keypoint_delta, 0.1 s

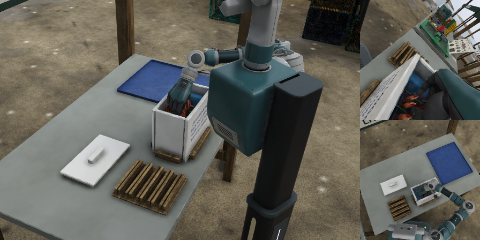R 32 883 1284, -13 99 5, -42 -1 -91, 14, tips 15 26 124, 15 67 125, 6 43 74, -10 40 66, -21 39 59. Base. Camera 1063, 2 58 81, 100 -4 0

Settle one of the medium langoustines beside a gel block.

R501507500502501503499501495t500500500i500500500m500500500r500500500l501500500
